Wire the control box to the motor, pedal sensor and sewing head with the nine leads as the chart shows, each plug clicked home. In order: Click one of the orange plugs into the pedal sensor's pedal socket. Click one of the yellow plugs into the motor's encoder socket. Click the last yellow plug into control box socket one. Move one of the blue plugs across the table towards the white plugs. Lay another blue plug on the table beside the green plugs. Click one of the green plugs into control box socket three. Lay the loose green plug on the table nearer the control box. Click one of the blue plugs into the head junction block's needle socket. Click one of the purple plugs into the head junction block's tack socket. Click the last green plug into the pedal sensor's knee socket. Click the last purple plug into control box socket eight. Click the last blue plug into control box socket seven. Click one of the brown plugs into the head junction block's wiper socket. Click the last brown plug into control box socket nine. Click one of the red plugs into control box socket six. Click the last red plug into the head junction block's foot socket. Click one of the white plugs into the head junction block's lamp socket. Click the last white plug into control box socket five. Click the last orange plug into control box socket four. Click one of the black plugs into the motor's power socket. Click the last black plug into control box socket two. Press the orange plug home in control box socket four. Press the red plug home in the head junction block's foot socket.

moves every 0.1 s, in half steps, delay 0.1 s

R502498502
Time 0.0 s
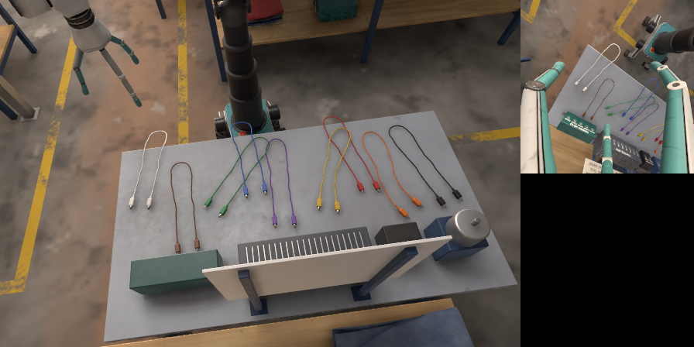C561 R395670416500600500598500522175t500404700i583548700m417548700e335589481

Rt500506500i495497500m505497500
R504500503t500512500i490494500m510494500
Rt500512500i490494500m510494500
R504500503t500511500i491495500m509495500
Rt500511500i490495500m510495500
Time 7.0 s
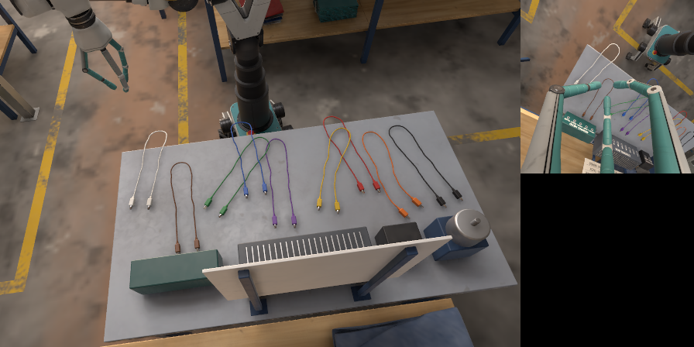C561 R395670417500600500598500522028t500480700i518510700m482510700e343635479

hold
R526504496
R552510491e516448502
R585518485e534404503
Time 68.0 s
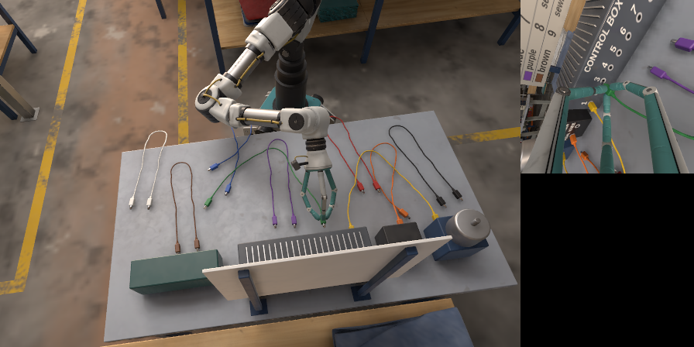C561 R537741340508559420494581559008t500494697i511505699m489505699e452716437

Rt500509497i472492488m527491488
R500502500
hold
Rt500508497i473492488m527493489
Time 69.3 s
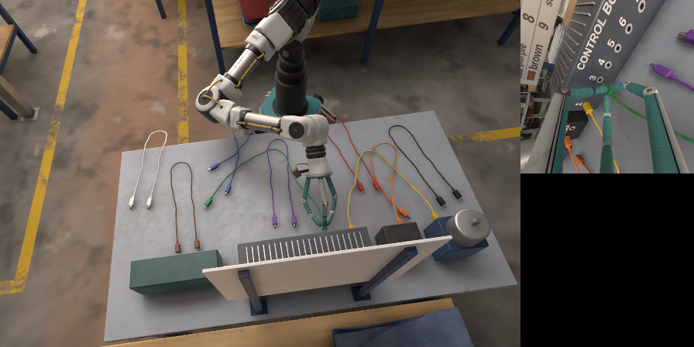C561 R538745338510559420493581558008t500494697i511506699m489506699e452717437

R499496498
R501496490
R503498482
R503498482t500505498
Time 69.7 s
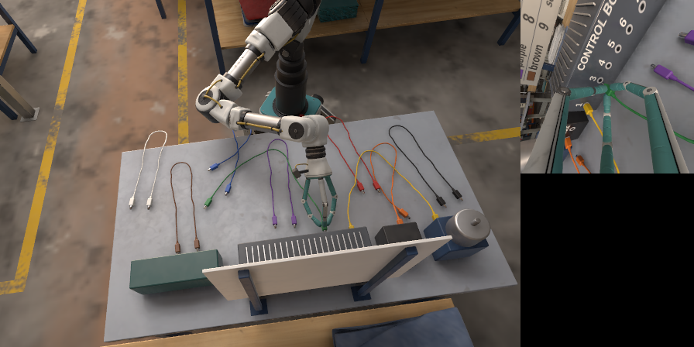C561 R538744338510559420493581558008t500494697i511506699m489506699e452717437

R502496483
R501496486e506490490
R501496490t500505499i471493488e504488491
Rt500504499
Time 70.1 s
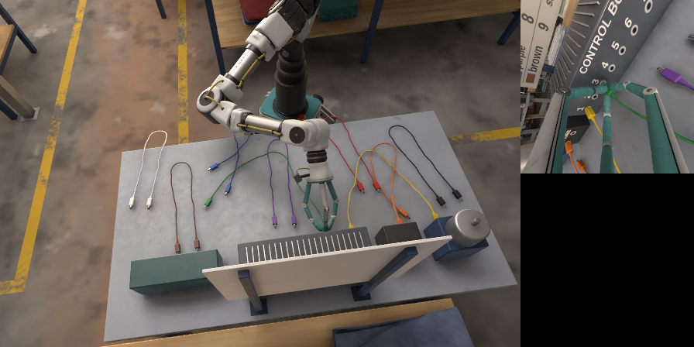C561 R538745334510559420493581559008t500494697i511506699m489506699e453715435

hold
Rm529493488
Rt500503499
hold
R500496493t500510496i460486479m540486479
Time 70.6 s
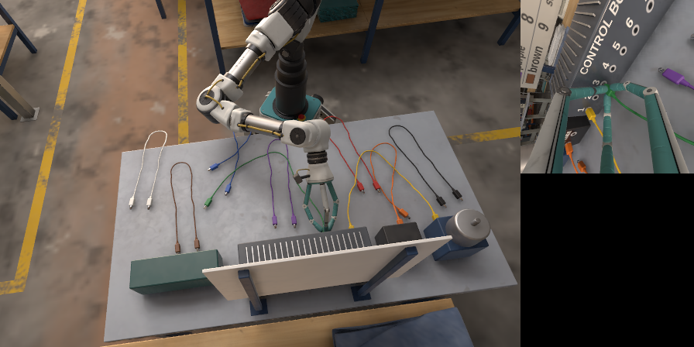C561 R539745334510559420493581559008t500495697i510507699m489507699e453714435

R500496484t500512495i458485477m542485477
R499494479t500511496i457485477m543485477
R497494479i460487479m540487480
R498494480t500509497
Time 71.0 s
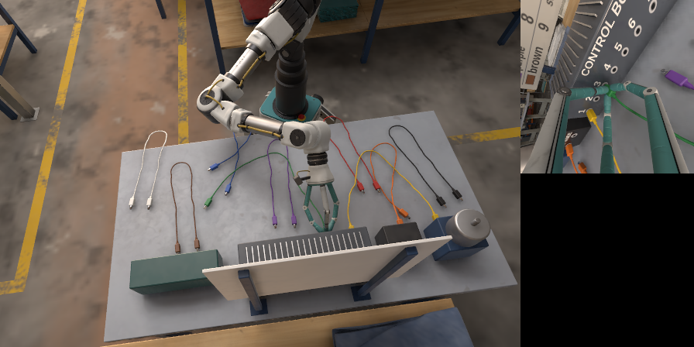C561 R539744332510559420493580559006t500497696i510507699m489507698e454714434

R499494482
R503496485t500506498
R505498488i460485479m540485480
R502498492
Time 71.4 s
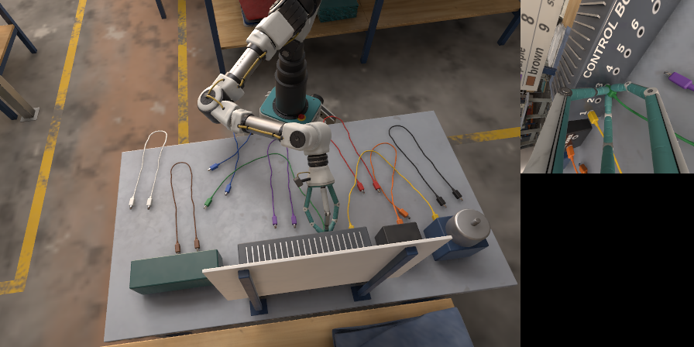C561 R539744331510560420493580559007t500498696i510509699m489509698e454713433

R499498491i459485479
R498498492t500505499
hold
hold
R498498501t500502500i462487481m538487482
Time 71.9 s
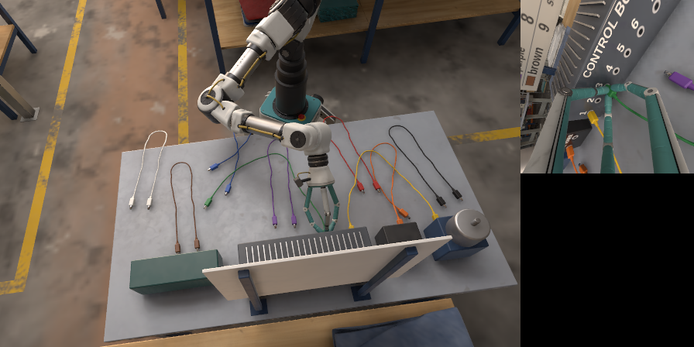C561 R539744331510559420493580559007t500498696i510509699m489509698e454713433

R497496511t500501500i472489488m528489488
R498496513t500501500i490497497m510497497
R498496513t500501499i500501500m500501500
Rt500501499i501502500m499502500
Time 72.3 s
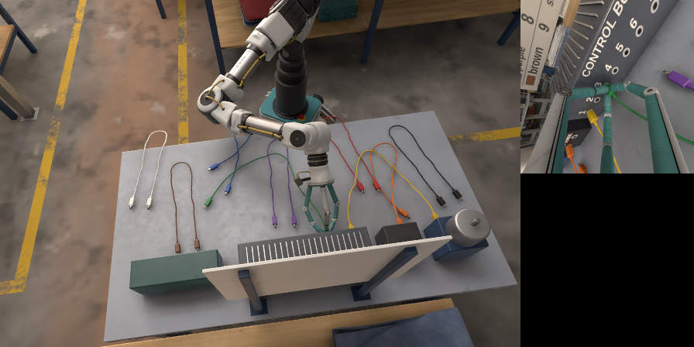C561 R539744332510559420493581558009t500496697i511508699m488508699e454714434

R498496513t500500499i501502500m499502500
R499496510t500498500i501502500m499502500
R500494507t500492501i504503500m496504500
R500490504t500486502i506503500m494504500
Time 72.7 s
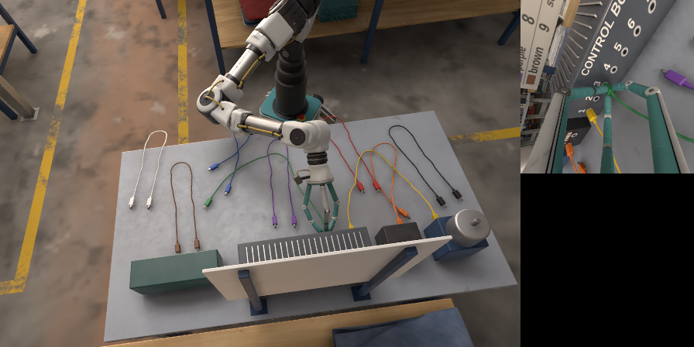C561 R539744333510559420493581558014t500494697i513510699m486510699e454715435

R500482507i505501500m495501500
R495468519t500493501i501499500m499499500
R488452535500502500500i500498500m502497500
R469438553502506499500t500499501m502498500
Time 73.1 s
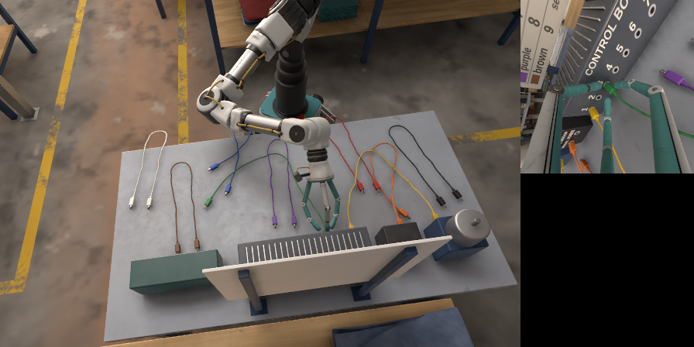C561 R538741335510559420493581558029t500481699i518511699m481512699e453715435

R445432565502510499500e475514533
R417442568504516500500e466518545
R396460564504520500500
R384478555507524500500
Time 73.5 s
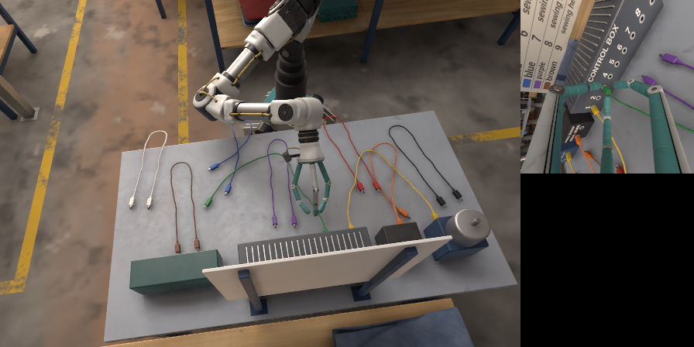C561 R528731345505560420497580560028t500480700i518510699m482510699e449717440

R378490549506526499500t500499500
R376496545506528499500e466528569
R374498546506526499500
R373496545507526500500
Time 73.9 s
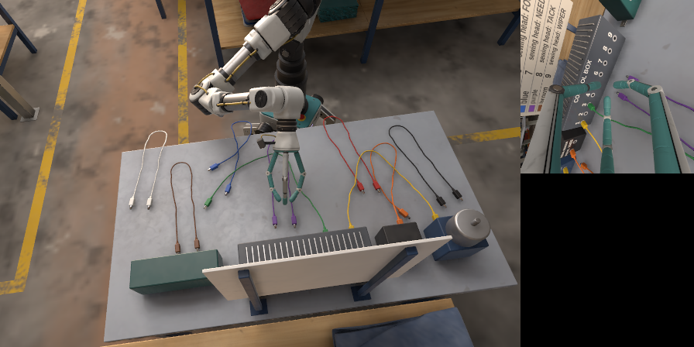C561 R506730353494563422507578562028t500479700i518510699m482510699e444723452

R373496545507526500500
R375496544507528500500
R376498545506528499500
R376498545506526499500e477506567
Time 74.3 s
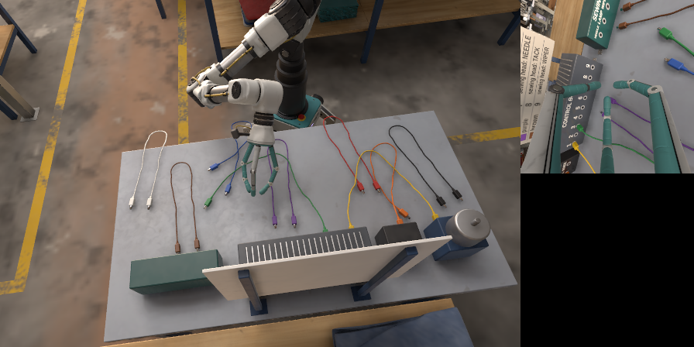C561 R483730361483566427517575564028t500479700i518510699m482510699e439727464

R373500545506526499500e476504570
R375510541507526500500e482506564
R381528535505526501500e489514564
R401558521504524500500
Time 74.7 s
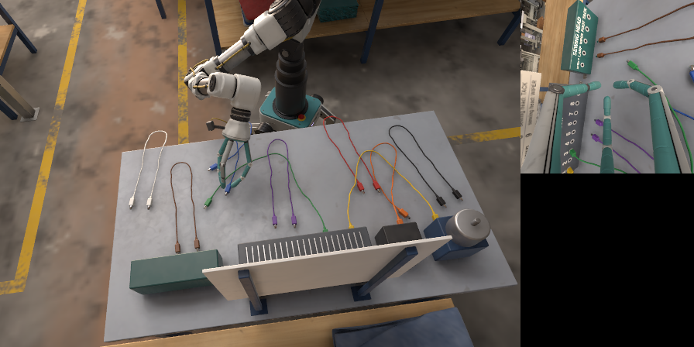C561 R461731368473569433528572563028t500479700i518510699m482510699e435728476

R424582510504520500500
R452586501
R475574496
R491546496
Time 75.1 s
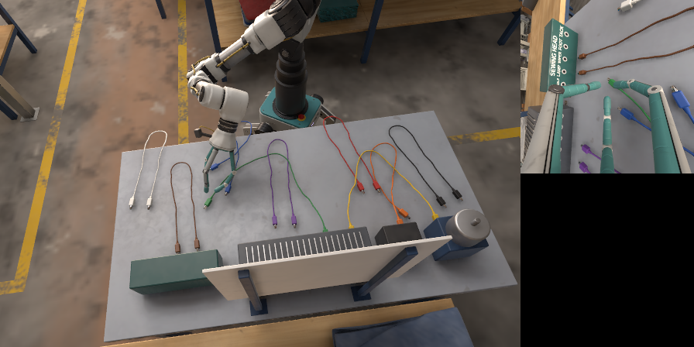C561 R448745370466571438534571562028t500479700i518510699m482510699e435733486

hold
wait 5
R500498500
hold
hold
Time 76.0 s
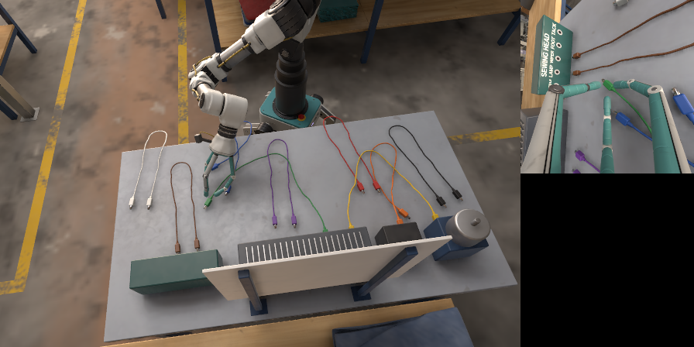C561 R447749369466571438534571562028t500479700i518510699m482510699e436735488

hold
R496508489
R490522478500498500500t500503500i498499500m502499500
R488534475t500505500i496498500m504498500
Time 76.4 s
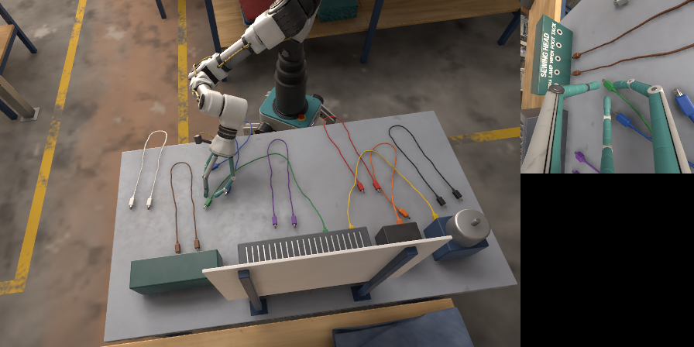C561 R447750368466571438534571562028t500479700i518510699m482510699e436735488

R489534481t500505500
R494524490t500505500i496498500m504498500
Rt500505500i496498500m504498500
Rt500505500i496498500m504498500
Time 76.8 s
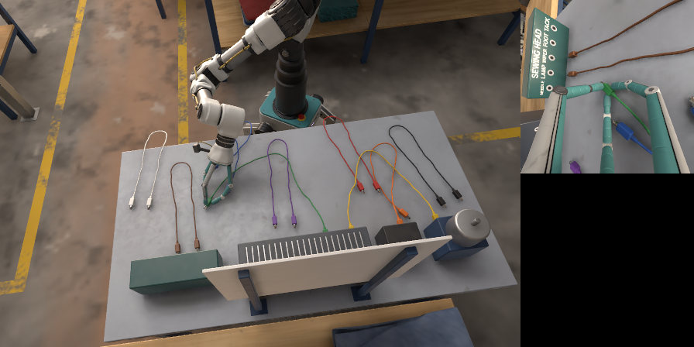C561 R445756365466571438534571562017t500486700i513507699m487507699e437737488

Rt500505500i501501501m499501501
Rt500505498i494498498m506498498
Rt500511495i485493494m515493494
Rt500518492i476488489m524487489
R501496502i476487489m524487489
R502482503m524488489
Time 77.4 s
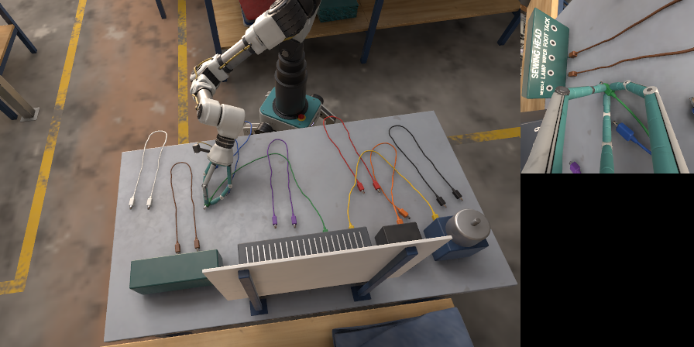C561 R445756365466571438534571562009t500491698i511505699m489505699e437737488

R502464503500500500500i476489489
R501446502t500513495m525489489
R501436502t500512496i475489489
R499430503
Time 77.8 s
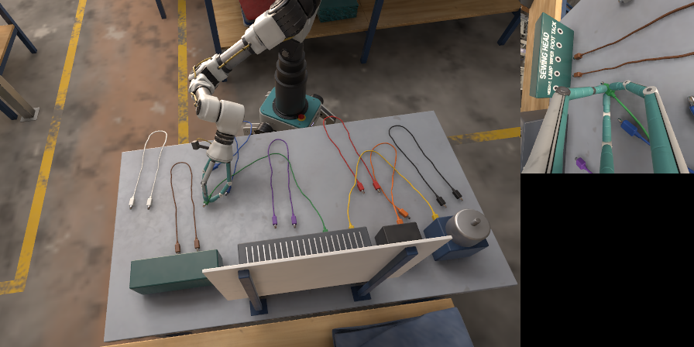C561 R445750365466571438534571562008t500493697i511505699m489505699e436735486

R504426500498498501500
R526424489495494503500
R556428476491490505500i474490489m526490489
R586450461489488504500
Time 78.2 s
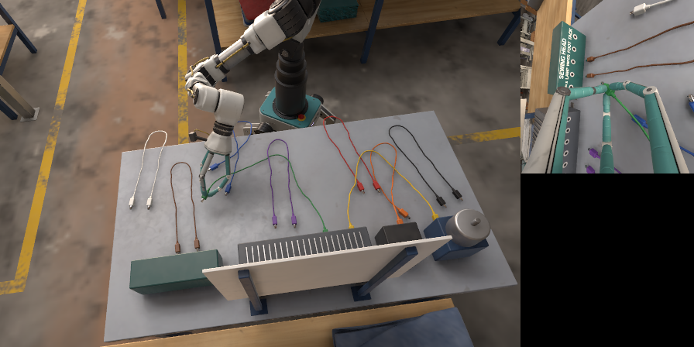C561 R447738363467569436532572562008t500493697i511505699m489505699e435731481

R602476452487488505500
R601516450489488504500
R591548453487488505500t500510496i474490488m527490488
R567582468489488504500
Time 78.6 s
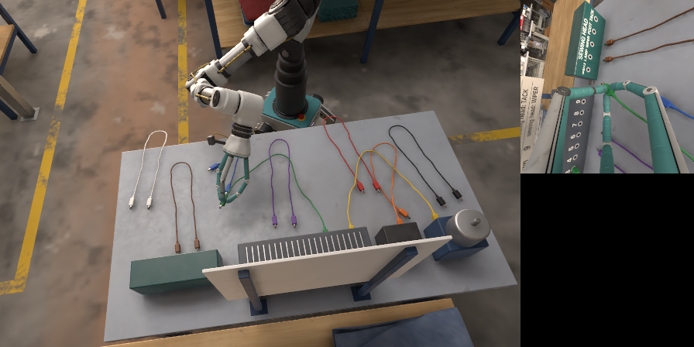C561 R464735355470564429525577559008t500494697i511505699m489505699e437729471

R543598479489488504500e510532529
R520594491492490502500i473491488m527491488
R507574496
R503544501
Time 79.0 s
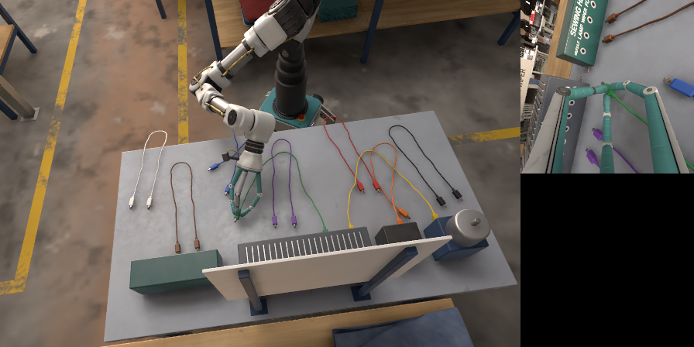C561 R471751350473559424520581555008t500494697i511506699m489506699e439734473

Rt500509497i474492489m526492489
hold
R499498503
hold
Ri473493488m527492488
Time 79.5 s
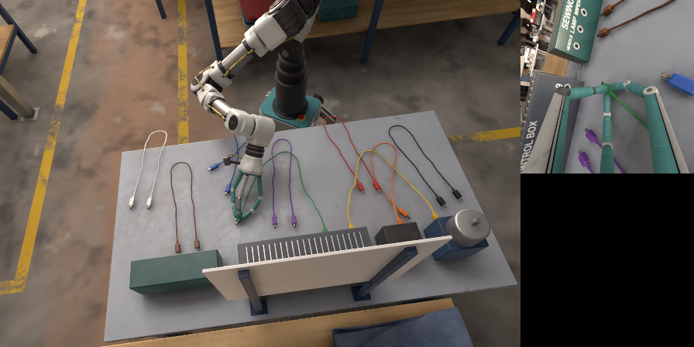C561 R472755350473559423520581555008t500494697i511506699m489506699e439736476

hold
Rt500508497
Rt500507498
hold
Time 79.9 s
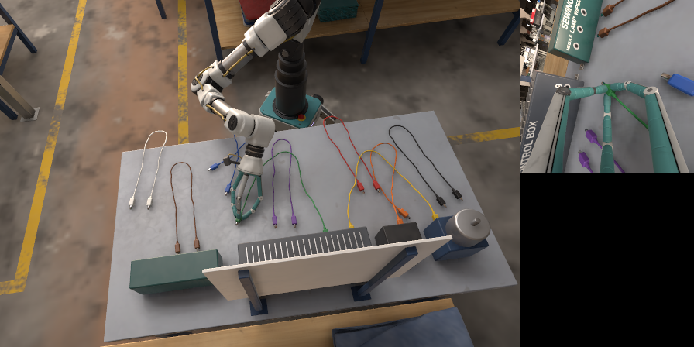C561 R472755350473559423520581555008t500494697i511506699m489506699e439736476

R499496503
hold
Rt500507498m528492488
Ri472493488
R499498503t500503499i486496495m514496495
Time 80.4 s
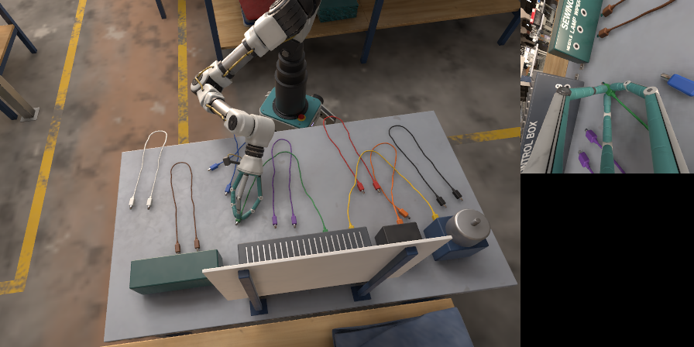C561 R472755350473559423520581555008t500494697i511506699m489506699e439736476

Rt500500499i500499500m500499500
R500498504t500499500i501500500m499500500
R500496504t500498500i501501500m499501500
R500492504t500498500i501501499m499501499
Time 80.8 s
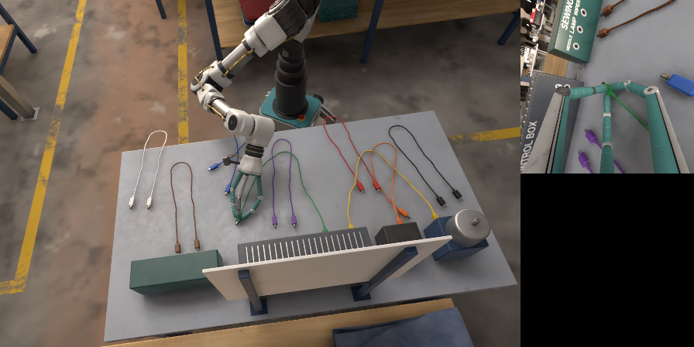C561 R472755350473559423520581555011t500493697i513507699m487507699e439736476

R500488504t500497500i502502500m498502500
R501474506t500491501i505504500m495503500
R501456506t500490502
R497432515502500499500i502501500m498501500
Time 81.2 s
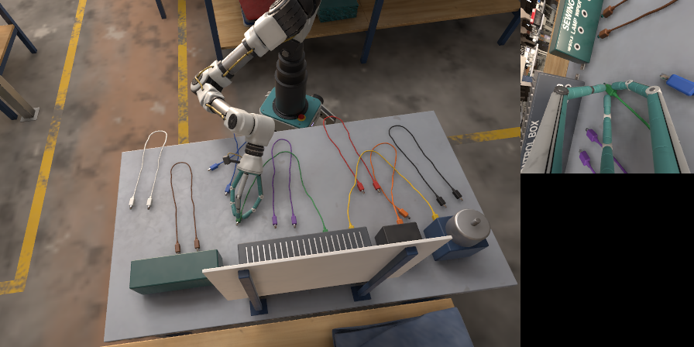C561 R472753350473559423520581555018t500488698i515509699m485509699e439735476

R492412530506498499500t500496501
R485410558510496497500
R479426587512496497500
R472454610512496497500e475486564
